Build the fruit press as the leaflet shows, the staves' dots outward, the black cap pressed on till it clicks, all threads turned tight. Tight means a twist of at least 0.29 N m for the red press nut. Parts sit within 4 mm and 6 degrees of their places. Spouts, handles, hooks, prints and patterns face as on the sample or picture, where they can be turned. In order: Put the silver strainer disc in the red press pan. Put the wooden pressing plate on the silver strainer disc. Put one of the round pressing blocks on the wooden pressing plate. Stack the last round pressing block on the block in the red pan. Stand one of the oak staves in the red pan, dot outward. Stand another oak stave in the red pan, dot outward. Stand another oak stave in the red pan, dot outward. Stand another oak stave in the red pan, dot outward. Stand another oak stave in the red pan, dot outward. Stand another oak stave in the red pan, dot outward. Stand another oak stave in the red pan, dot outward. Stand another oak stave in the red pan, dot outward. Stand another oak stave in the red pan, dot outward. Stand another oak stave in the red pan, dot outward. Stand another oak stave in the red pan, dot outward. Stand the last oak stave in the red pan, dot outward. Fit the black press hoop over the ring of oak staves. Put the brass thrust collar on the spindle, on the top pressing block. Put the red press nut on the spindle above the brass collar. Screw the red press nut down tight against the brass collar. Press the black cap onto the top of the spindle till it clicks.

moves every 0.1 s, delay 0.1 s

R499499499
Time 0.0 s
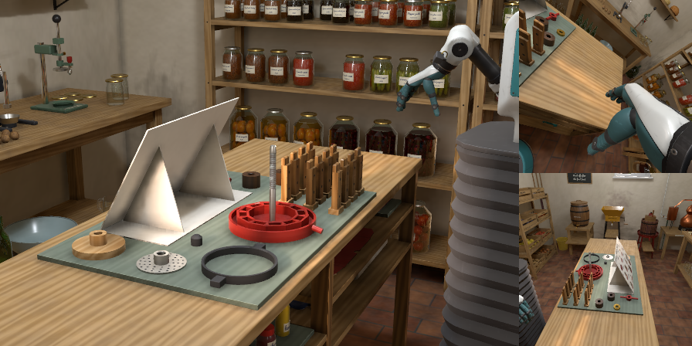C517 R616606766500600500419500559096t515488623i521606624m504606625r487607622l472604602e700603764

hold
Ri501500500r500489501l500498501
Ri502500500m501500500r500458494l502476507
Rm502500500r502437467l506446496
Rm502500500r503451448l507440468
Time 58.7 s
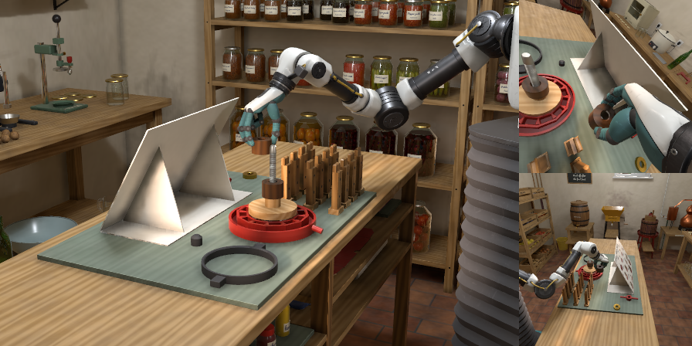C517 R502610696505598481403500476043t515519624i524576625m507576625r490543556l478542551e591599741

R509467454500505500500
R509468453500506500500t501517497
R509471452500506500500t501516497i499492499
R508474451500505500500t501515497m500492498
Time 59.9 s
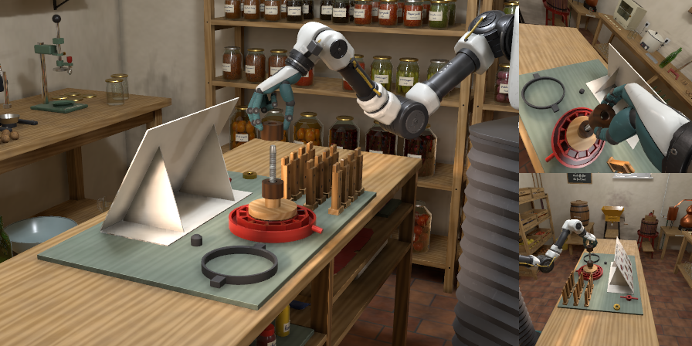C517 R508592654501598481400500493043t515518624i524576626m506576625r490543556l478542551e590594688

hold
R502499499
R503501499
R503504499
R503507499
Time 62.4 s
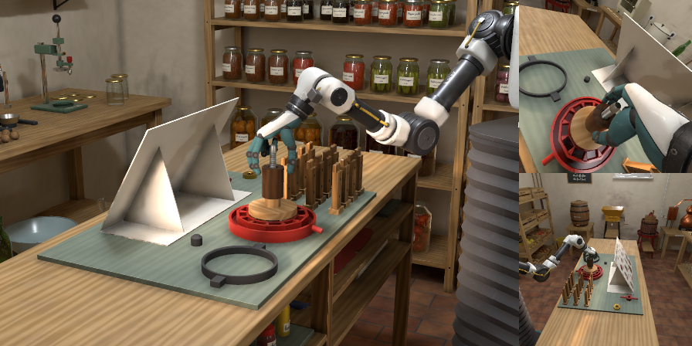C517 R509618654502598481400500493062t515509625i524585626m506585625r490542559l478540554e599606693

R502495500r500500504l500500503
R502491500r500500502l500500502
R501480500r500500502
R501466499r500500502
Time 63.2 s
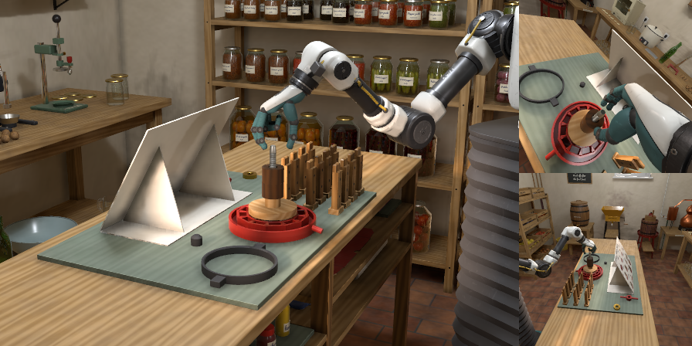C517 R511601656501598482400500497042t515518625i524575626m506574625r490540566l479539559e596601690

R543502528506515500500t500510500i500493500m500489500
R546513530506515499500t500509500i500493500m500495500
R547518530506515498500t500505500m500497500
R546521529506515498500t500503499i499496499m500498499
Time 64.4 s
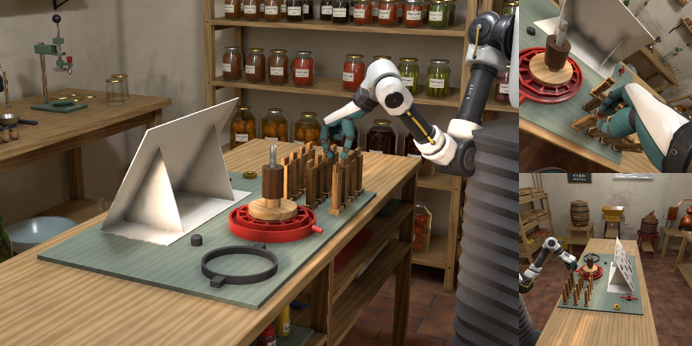C517 R549616682500600500410500544016t515532625i524562625m506562625r490540566l479539559e627621691

hold
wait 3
R501499500
R500503500
R500508500
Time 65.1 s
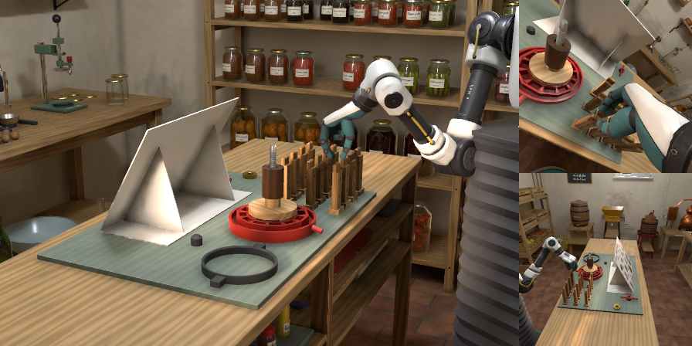C517 R549616682500600500410500544016t515532625i524562625m506562625r490540566l479539559e626620691

R500514499
R501517499500500501500t500506500i500496501m500495500
R501515499
R501509499t500506500i500495500m500494500
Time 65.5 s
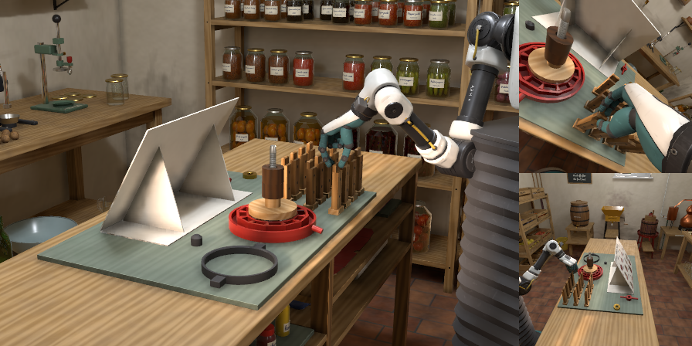C517 R548623682500600500410500544011t515534625i524561626m506560626r490540566l479539559e629622693

R501504499t500505500i500493500m500494500
Rt500501499i500496499m500499499
Rt501506497i499497498m500498498r500500499
Rt501512496i498497498m499497498r500500497l500500497
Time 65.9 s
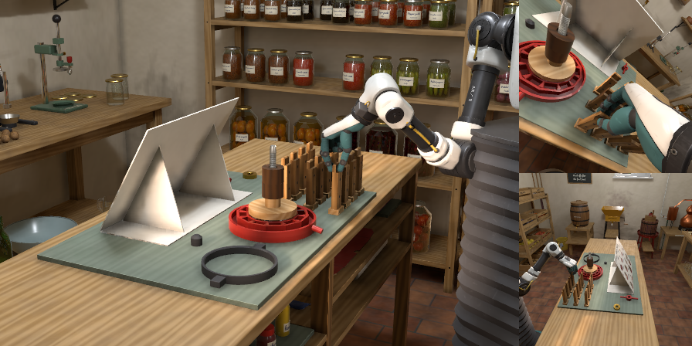C517 R548624682500600500410500544007t515535625i525557626m507557626r490540566l479539559e630623694

hold
R501498500t501509497i499495498m500496498r500500497
R501496500m500495498r500500497l501501498
R501491500r500500497l501501498
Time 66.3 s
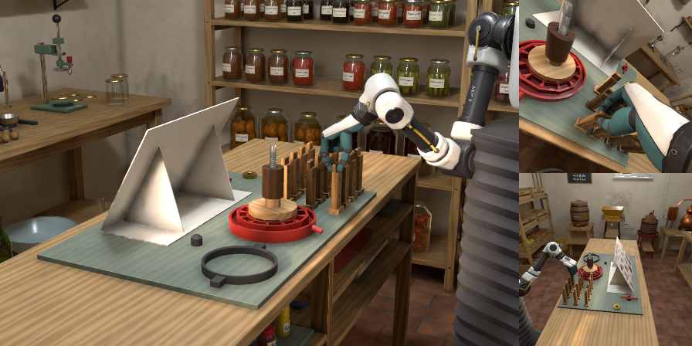C517 R548624682500600500410500544005t515537624i524557625m506557625r490540563l479539556e630623694

R501485499
R500480498500498500500i499496499r500500497l500500498
R499478497500494500500
R497478496500487500500r500501497l500500498
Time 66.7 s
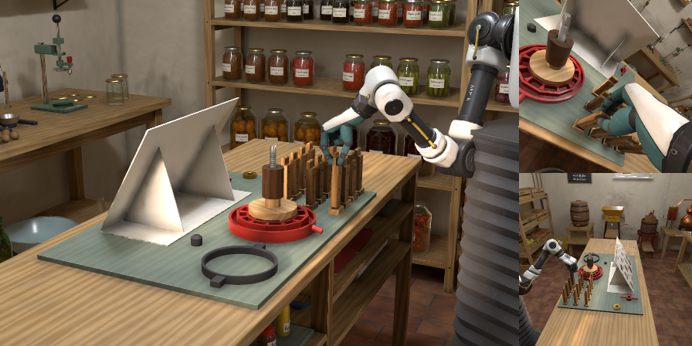C517 R548619682500600500409500542005t515537624i524557625m506557625r490540559l479540554e628622693

R494481494500481500500
R491484492500476500500
R488487490500472501500r499501499l500501499
R487489488499471501500
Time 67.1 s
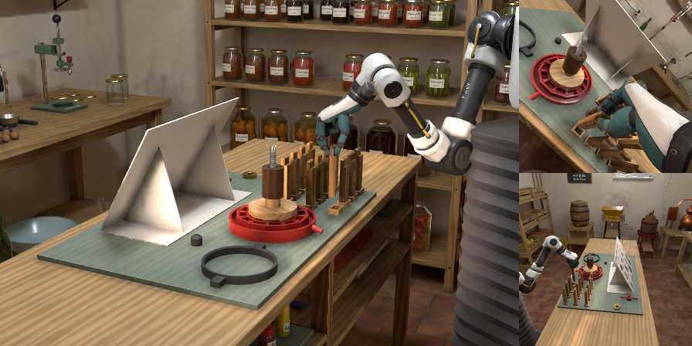C517 R545612679500600500401500516005t515537624i524557626m506557625r490541557l479540552e622620694

R485491487499470500500
R484493488500470500500r500502499l500501499
R483493490500470501500
R482493492499471501500
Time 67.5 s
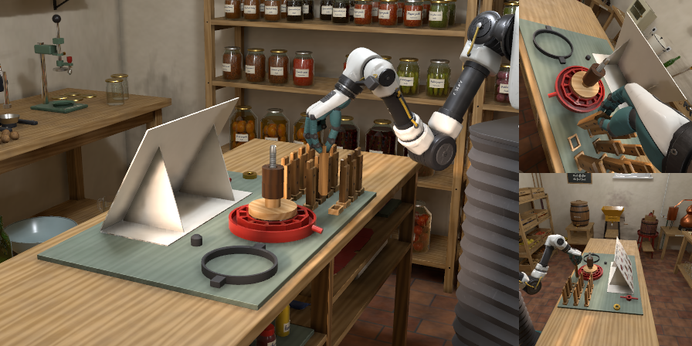C517 R538610674500600500403500475005t515537624i524557626m506557625r490543556l478542551e613618702

R481494495499471500500
R479495498499471500500
R478495501499470500500
R477497503499470500500
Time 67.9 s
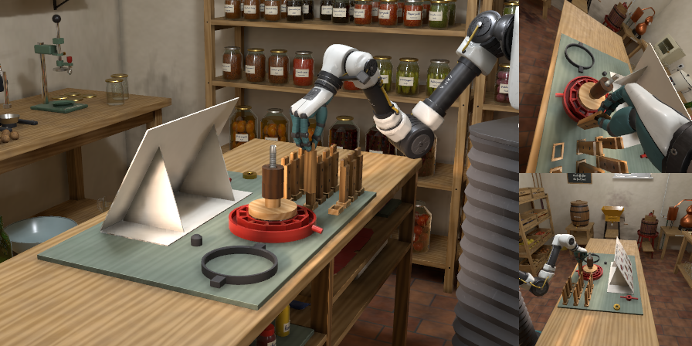C517 R530608673500600500421500438005t515537624i524557626m506557625r490543556l478542551e602613715

R477498505499471501500
R477500506499471501500
R477501506499471500500
R476503506500471500500
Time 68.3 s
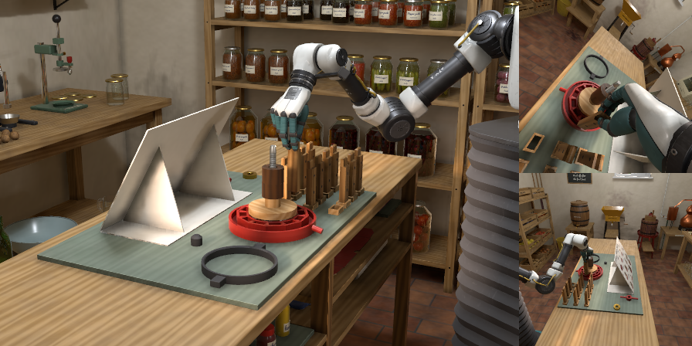C517 R520608675499600499452499412005t515537624i524557626m506557625r490543556l478542551e591604726

R475504506500470500500
R478504505499472501500
R481503504499475501500
R486502503500481501500
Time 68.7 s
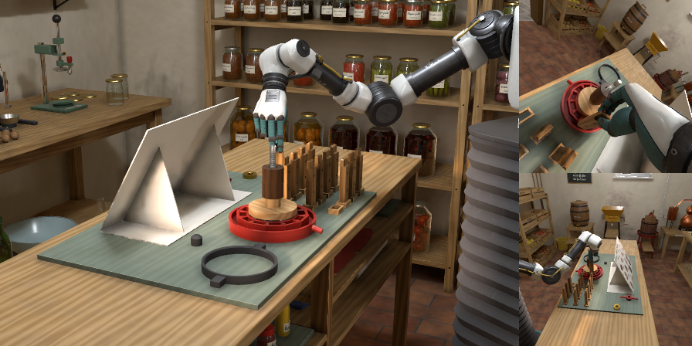C517 R510611677500600498490498401005t515537624i524557626m506557625r490543556l478542551e582592722

R491500502500487501500
R497499501500493501500
R500499501
hold
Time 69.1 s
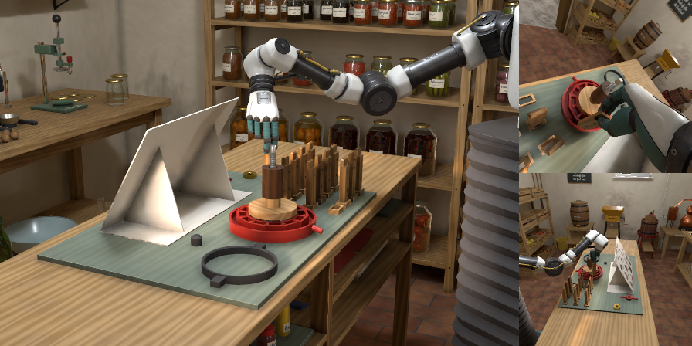C517 R506612678500600498506498400005t515537624i524557626m506557625r490543556l478542551e577584716

hold
hold
R503498497500499500500
R503497493
R504497488500498501500
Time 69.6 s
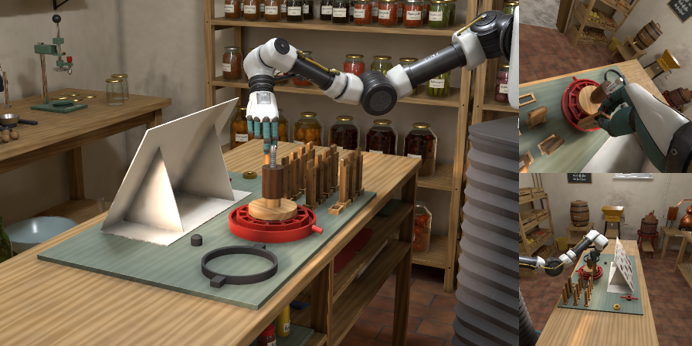C517 R506612678500600498507498400005t515537624i524557626m506557625r490543556l478542551e577584716

R504498485500498501500
R504502486501498501500
R503505489
R502509494500499500500
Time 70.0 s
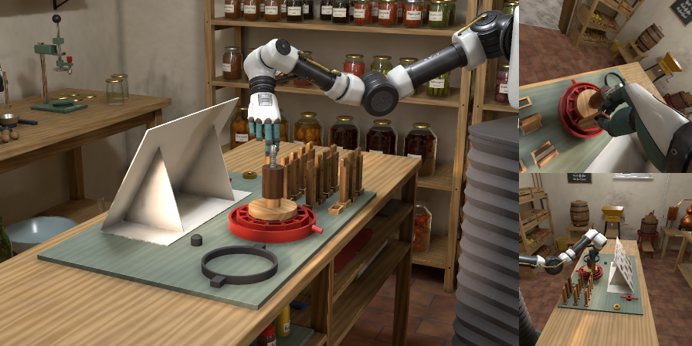C517 R507612673499600498509499400005t515537624i524557626m506557625r490543556l478542551e577584712

R502512498
R502514499
R502513498
R502509498
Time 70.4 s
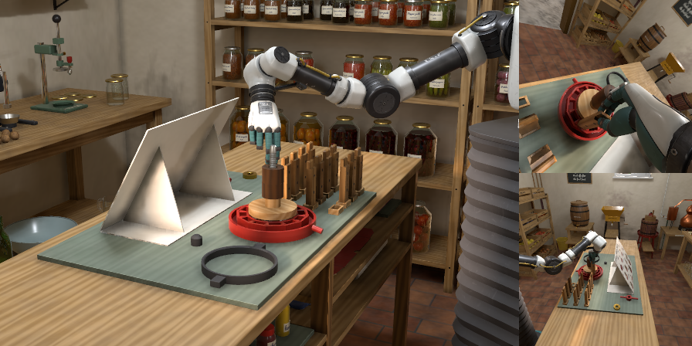C517 R507617671499600498510498401005t515537624i524557626m506557625r490543556l478542551e578585711

R502505499
R502501499
hold
hold
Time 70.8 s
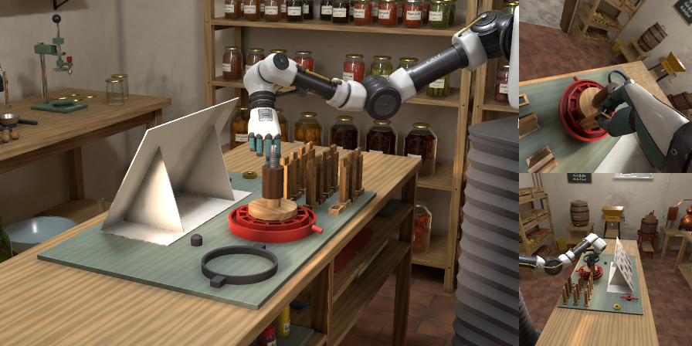C517 R507620671499600498510499401005t515537624i524557626m506557625r490543556l478542551e578586710

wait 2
R502498500t501506498i499497499m500496498
R502497500t500502500i500499500m500499500
R502494500t500499500i500501500m500501500
R502491500t500497500i500503500m500504500
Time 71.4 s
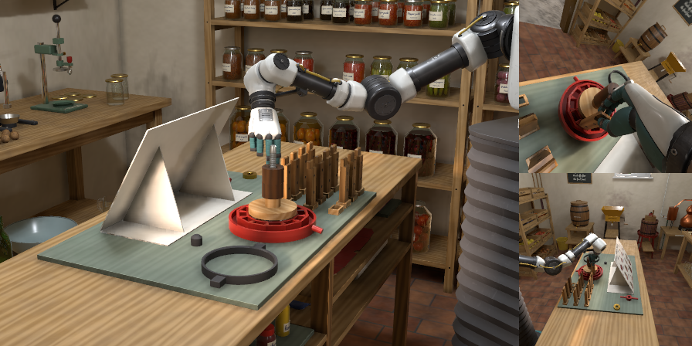C517 R507620671499600499510499401007t515536624i524558626m506557626r490543556l478542551e578586710

R504485501500498501500t500496500i500505500m500505500
R507480503500495502500
R518479508499488504500m500502500r500498504l500498504
R529483513498482506500l500499503
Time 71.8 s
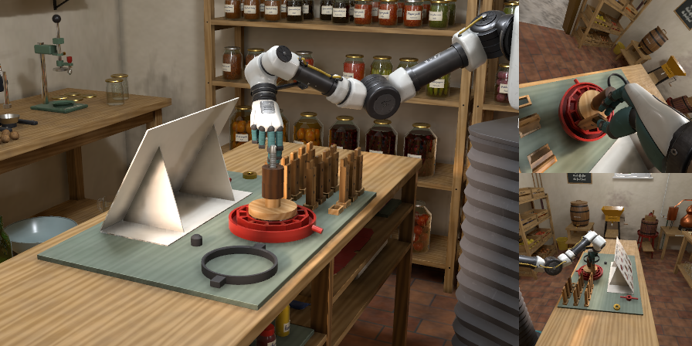C517 R509615671497600498515499401015t514532624i524562626m506562626r490543556l478542551e578585711

R541491520498477508500r500498506l501498505
R548497524497474508500r500500504l500500503
R553501527497473507500r500500504l500500503
R554502527496473506500l500500502
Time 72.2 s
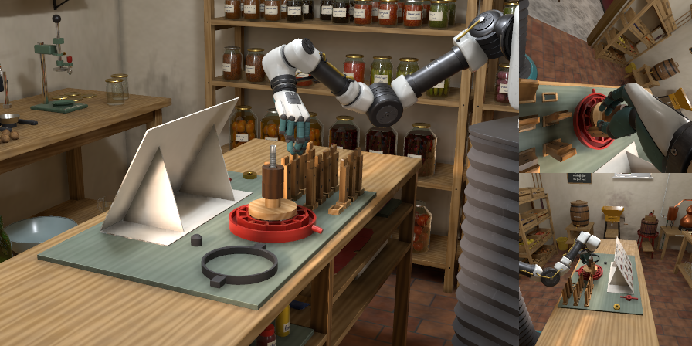C517 R524612679488599493545499411016t515532624i524563626m506562626r490541563l478540556e583594725

R553502526496472505500r500500502
R553502526495471505500r500500502l501500501
R549503524495472504500l501500501
R543505521495474504500r500499501
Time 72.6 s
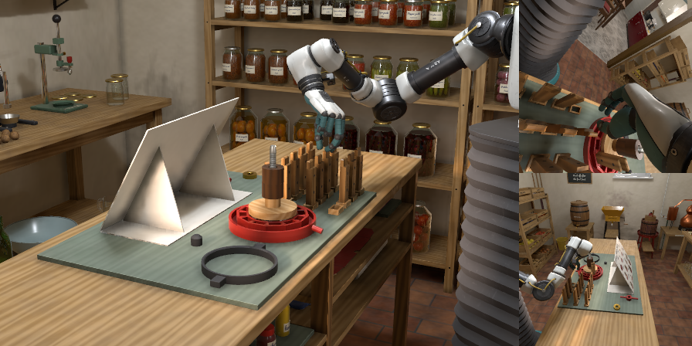C517 R544613689484597482575500434016t515532624i524563626m506562626r490541565l478540558e591595749

R530505515496479502500l500499501
R518504509497485501500
R508502503498492500500
hold
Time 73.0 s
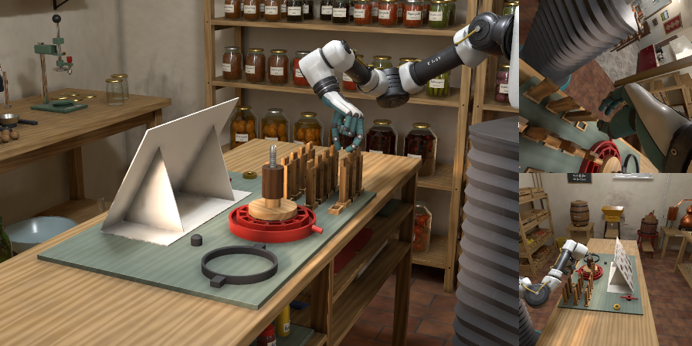C517 R555615695486595473589500455016t515532624i524563626m506562626r490540566l478539559e596589764

hold
hold
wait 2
R500500499
hold
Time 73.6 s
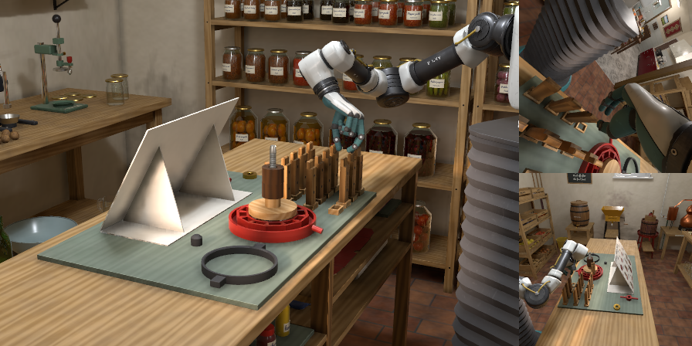C517 R555615695487595472590500456016t515532624i524563626m506562626r490540566l478539559e596589764

hold
hold
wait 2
R501503499
R501508499500501501500
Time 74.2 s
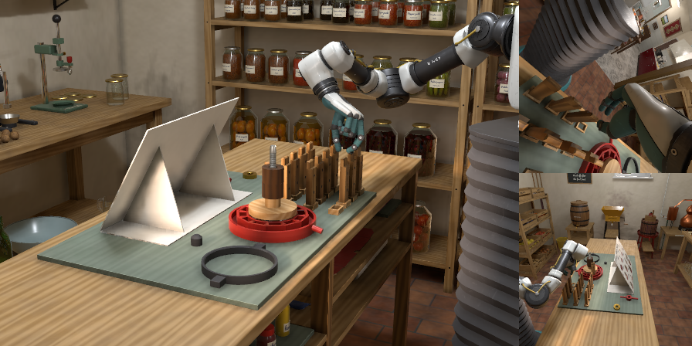C517 R555616695487595472590500456016t515532624i524563626m506562626r490540566l478539559e596589764

R501514499
R501516499t500505500i500493500m500494500
R501514499
R501509499t500505500i500493500m500494500
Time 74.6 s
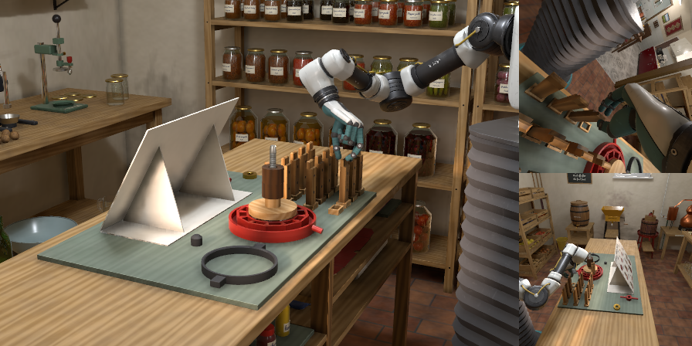C517 R555622695486595472590500456010t515534625i524559626m506559626r490540566l478539559e598592763

Rt500501500i500493500m500494500
R501501500t501504499i499497499m500498499
Rt501510497i499497498m500498498r500501498l501500498
Rr500500497
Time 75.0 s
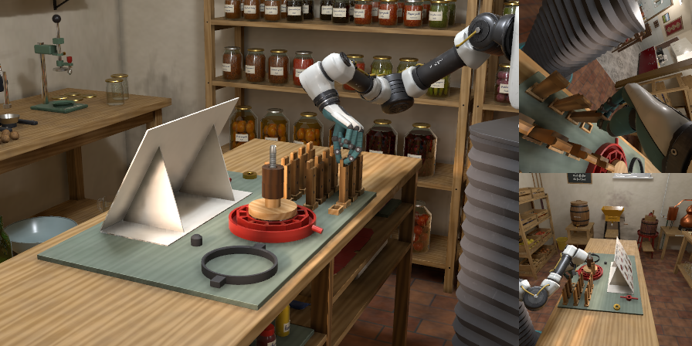C517 R555623695486595472590500456006t514534625i524554627m507555626r490540566l478539559e598593763

Rt502511496r500500497l501500497
R500498499t502510497i499495498m499497499r500500497
R501496499t502508498r500500497l501500497
R501492499t501507498r500500497
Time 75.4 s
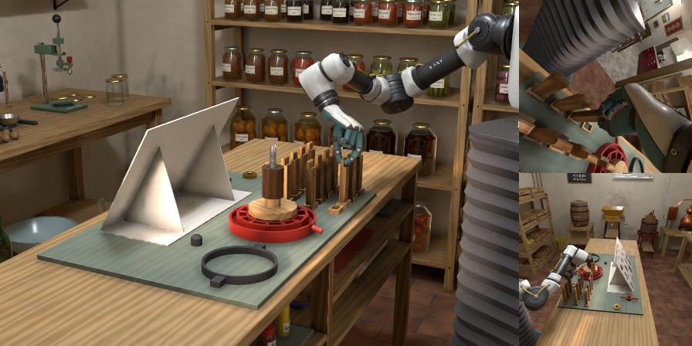C517 R555623695486595472590500456006t515536624i524557626m506557626r490540562l479539556e598593763

R501486499t501506499m500497499r500500497l500501498
R500481498500502500500t501506498i499495498r500501498
R499478495500505500500
R496478489500509500500t502507498r499502499l500501499
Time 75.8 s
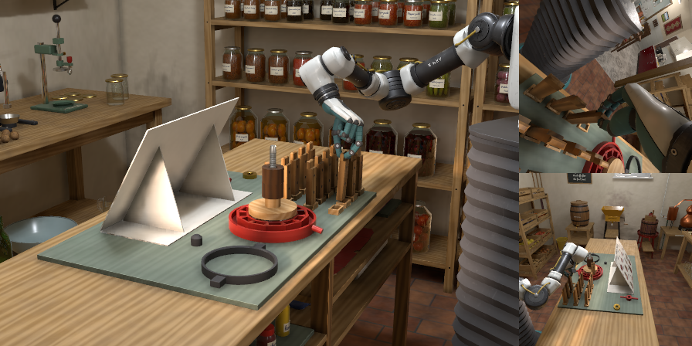C517 R555618694486595473589500454006t514536625i524556626m506557626r490540559l479540553e597591764

R491479481500515500500t502508498m500497498
R486481473500521500500t502507498
R483484466500525500500
R480487461500526500500
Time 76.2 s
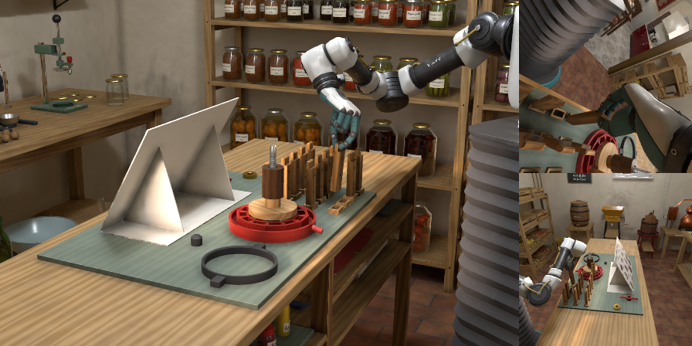C517 R550611687480595477576500435006t514536624i524556626m507557625r490542558l479541553e595591760

R478488458500527501500
R477489457499527501500t502508498
R477490456499528501500i499495498m499496498r500501499
R477490457499528500500t502509497r500501498l500501499
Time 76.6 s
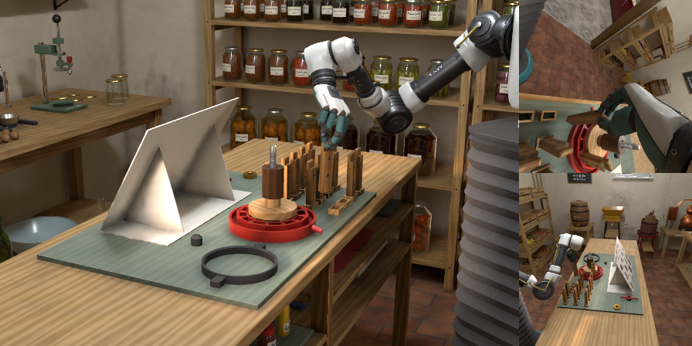C517 R541607671473595485548499412006t515536624i524556626m507557625r490542558l479541553e593602740

R477490457499528500500
R476491458500527501500
R475492458500527501500l500500499
R474493460500527501500
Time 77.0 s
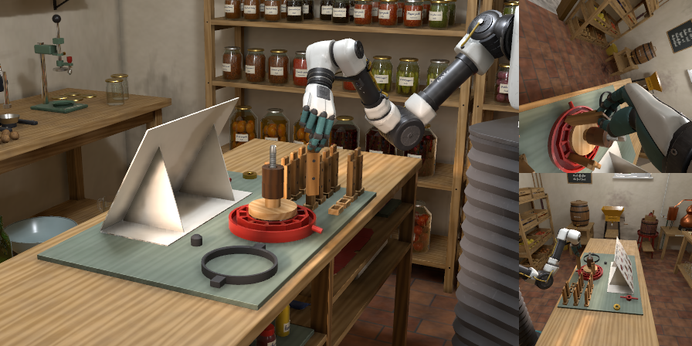C517 R531604654470595495512498401006t515536624i524556626m506557625r490543557l478542552e594606711

R472494462499527501500
R469495467500528502500
R466496473500528502500
R463499482500527502500
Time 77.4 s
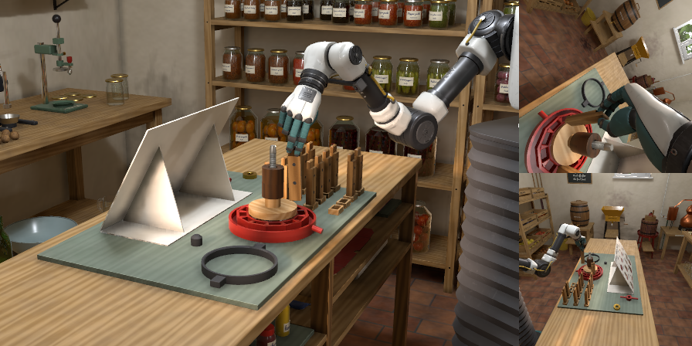C517 R519602640470595505474497403006t515536624i524556626m506557625r490543556l478542551e597601688

R459502489500527502500
R458507497500527502500
R458511503500527502500
R461515507500526502500
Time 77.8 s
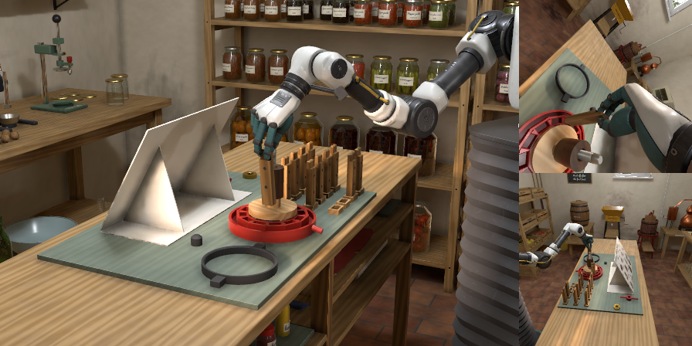C517 R502603636473595515441496419006t515536624i524556626m506557625r490543556l478542551e594591679

R465516508500523502500
R474514508500518501500
R483509507501512501500
R491505505501507501500
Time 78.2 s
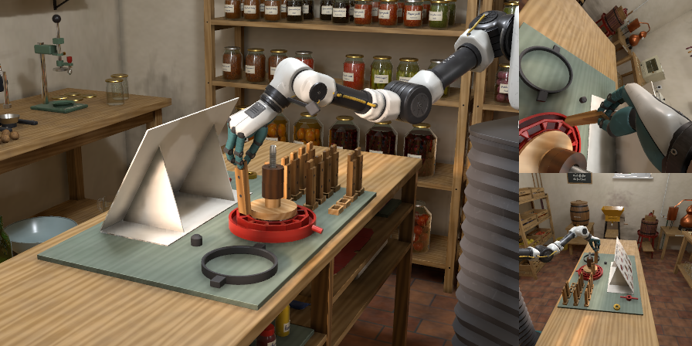C517 R490609639478595522420496440006t515536624i524556626m506557625r490543556l478542551e589582676

Rt501505499m500497499
Rr500500501l501500501
hold
Rt502507498l501499502
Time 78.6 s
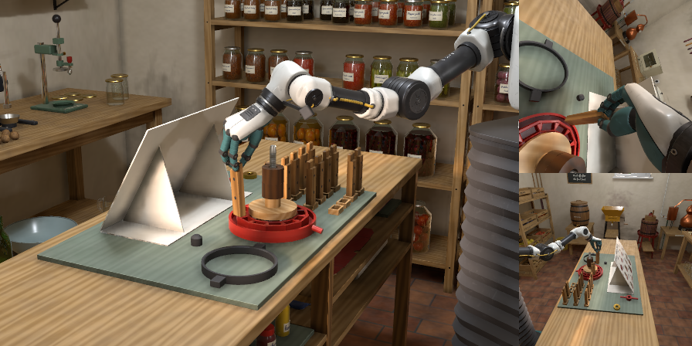C517 R488611640479595523418496443006t514536624i524556626m506557626r490543557l478542551e588579676

hold
hold
hold
R502498500500501500500
hold
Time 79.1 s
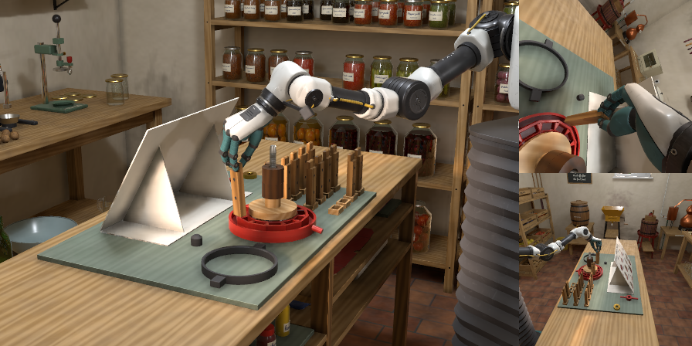C517 R488611640478595524418496443006t514536624i524556626m506557626r490543558l479541553e588580676

R502498500
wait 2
R505498501
R508497503500502501500
R512498505500504503500
